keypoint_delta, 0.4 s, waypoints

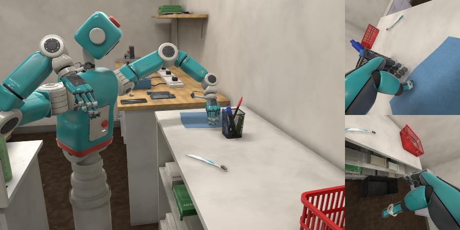R -215 215 680, 0 100 0, 83 0 -56, 63, tips 10 -8 81, 14 69 82, 3 70 83, -8 70 80, -19 69 68. L 148 386 1079, 0 100 0, -9 0 100, 18, tips 10 -17 82, 14 -45 83, 3 -45 82, -8 -45 81, -18 -46 72. Camera 409, 0 32 95, 100 0 0

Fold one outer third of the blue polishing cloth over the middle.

R499500500 L500517498500500501500500501t500500500i500500500m500500500r500500500l500500500
